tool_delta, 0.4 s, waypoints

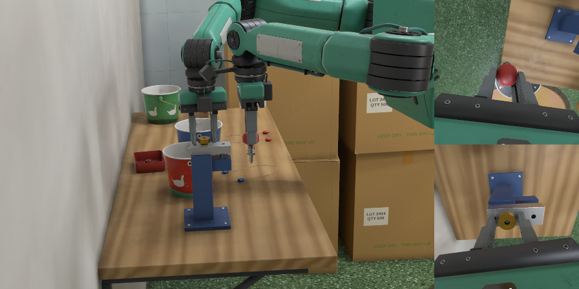R -49 512 1616, 0 100 0, 98 0 18, 38. L 58 442 1406, 0 100 0, -5 0 100, 34. Base. Camera 734, -1 31 95, 100 3 0

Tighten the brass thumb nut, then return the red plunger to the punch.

R500500501500500400500 L500500500500500500490 B500500500
